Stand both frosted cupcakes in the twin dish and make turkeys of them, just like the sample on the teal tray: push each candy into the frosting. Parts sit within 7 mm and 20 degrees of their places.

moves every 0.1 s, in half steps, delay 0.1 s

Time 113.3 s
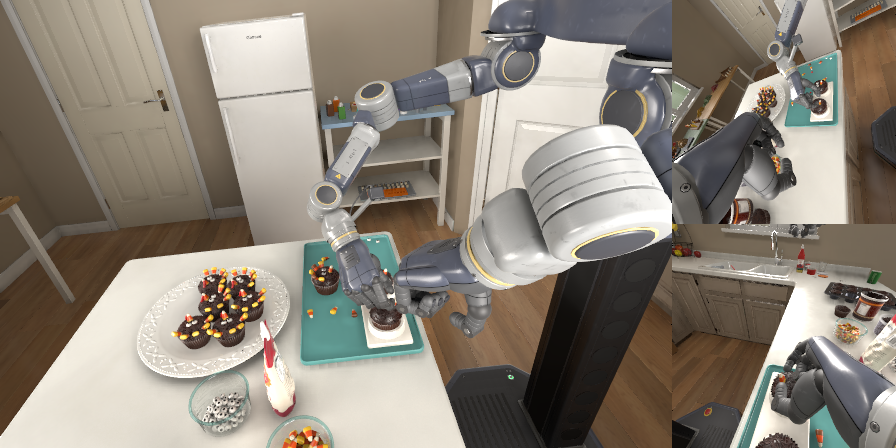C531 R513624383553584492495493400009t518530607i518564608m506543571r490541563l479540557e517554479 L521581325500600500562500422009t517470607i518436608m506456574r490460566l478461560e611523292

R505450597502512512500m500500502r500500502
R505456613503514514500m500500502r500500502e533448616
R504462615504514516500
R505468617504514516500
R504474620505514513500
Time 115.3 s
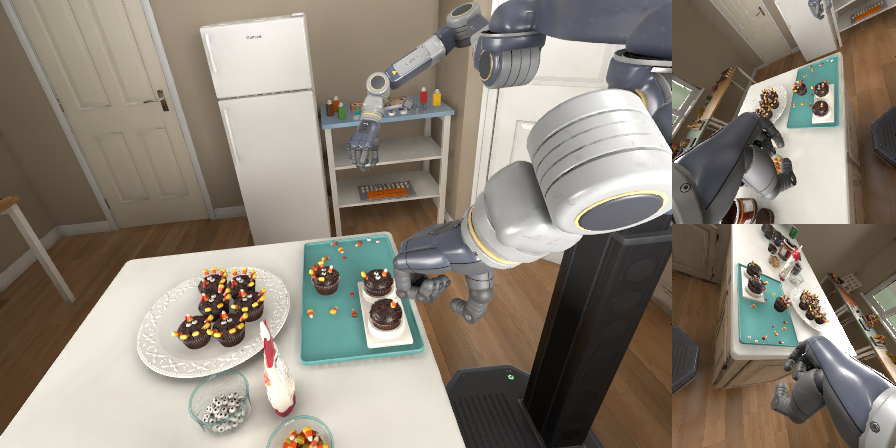C531 R512609498500600499447499415009t518530607i518564608m506543574r490541566l478539560e590525543 L521579325500600500562500422009t517470607i518436608m506456574r490460566l478461560e611523292

hold
hold
hold
hold
hold
hold
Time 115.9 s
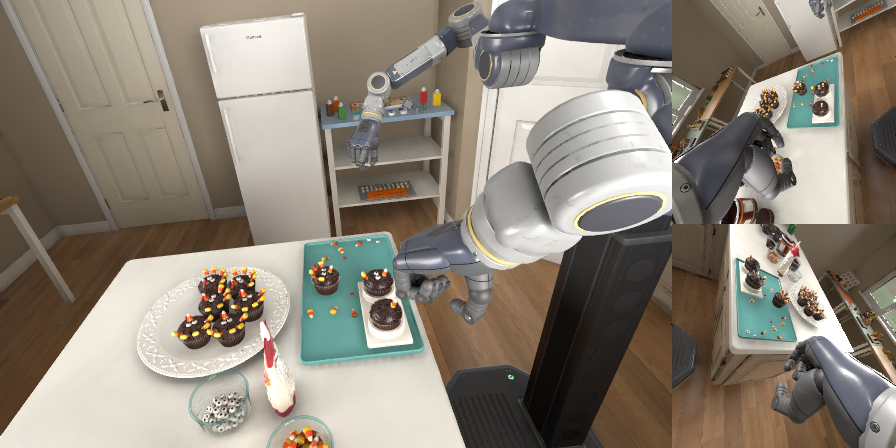C531 R512609500500600500447500415009t518530607i518564608m506543574r490541566l478539560e590525543 L521579325500600500562500422009t517470607i518436608m506456574r490460566l478461560e611523292

R502500499 L504500498
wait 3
L501498502
L498496505504500503500
L495492512507500505500e500500500
R502498499 L489488517509500509500
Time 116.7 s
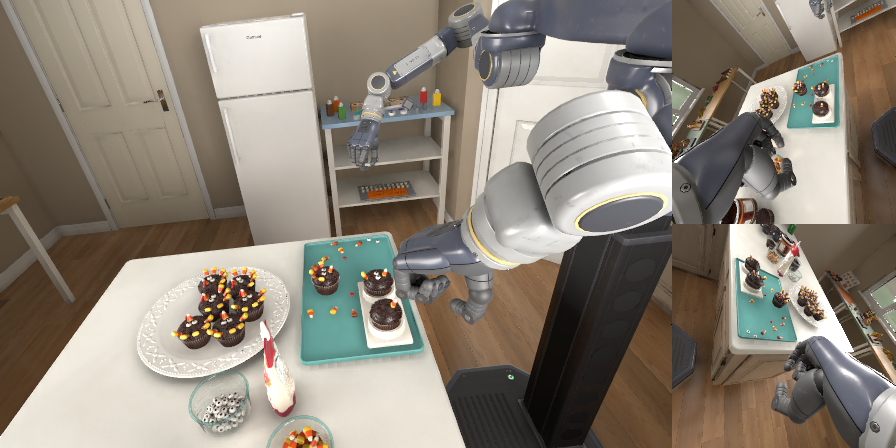C531 R512609500500600500447500415009t518530607i518564608m506543574r490541566l478539560e590525543 L520579326498600502562502422009t517470607i518436608m506456574r490460566l478461560e611524292

L482484525512498514500e500502500
L476480533516498517500e497502499
L474472536519496519500e500500500
L469466541523494522500e502504499
L467460540526492525500e502506499
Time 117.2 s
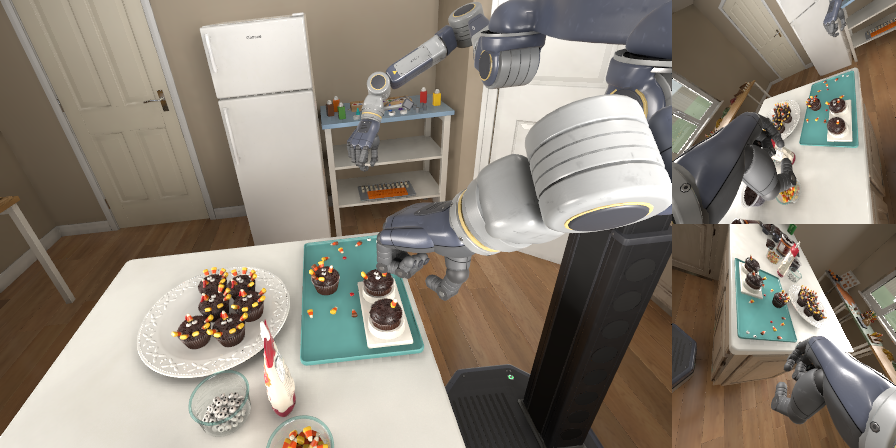C531 R511609500500600500447500415009t518530607i518564608m506543574r490541566l478539560e590525543 L513573334484598515562522425009t517470607i518436608m506456574r490460566l478461560e611524292

L463454537529490525500e504506498
L459448533530484527500e502506499
L458444527532480526500e504510498
L457442518534474525500e504512498
L458444506534470523500e504512498
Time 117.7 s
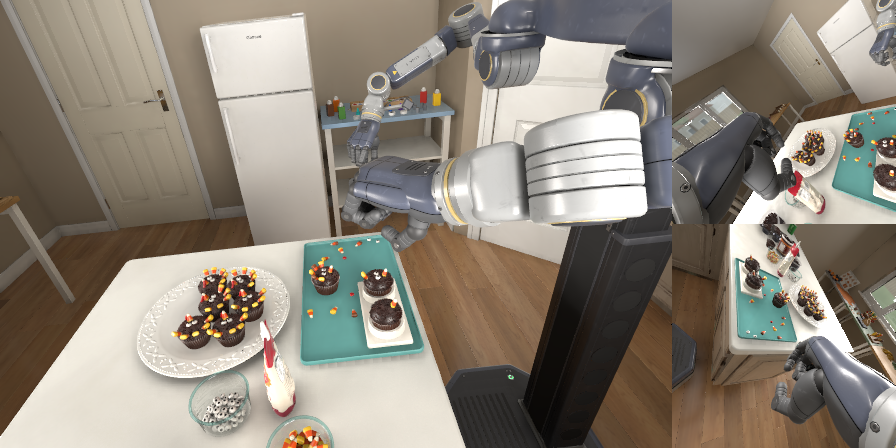C531 R511609500500600500447500415009t518530607i518564608m506543574r490541566l478539560e590525543 L500559344458583536562555445009t517470607i518436608m506456574r490460566l478461560e611526292

L459450494534466518500e499512498
L460458480533460512500e499514498
L465468471533458507500e501516497
L468480465532456501500e498518496
L473496462532456492500
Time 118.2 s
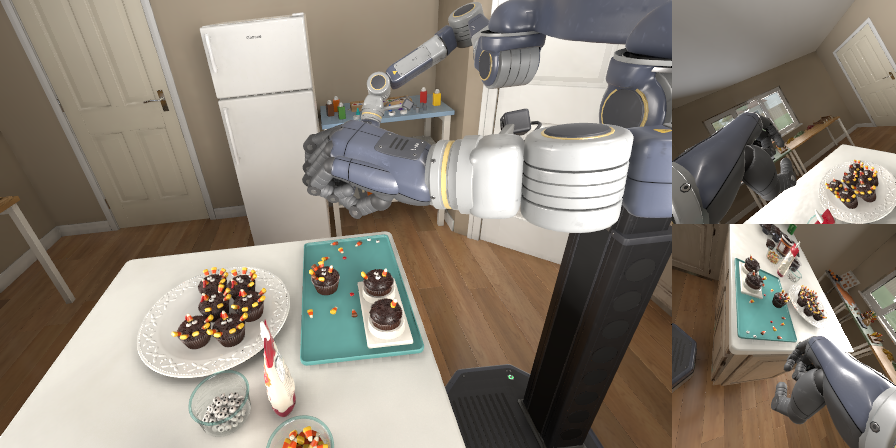C531 R512609500500600500447500415009t518530607i518564608m506543574r490541566l478539560e590525543 L488547340435565539567574488009t517470607i518436608m506456574r490460566l478461560e612529291

L482514462530458484500e495522496
L492536463528460476500e494522497
L498548479528468467500e486528494
L496540500531478468500e471536492
L496536518531488468500e466544491
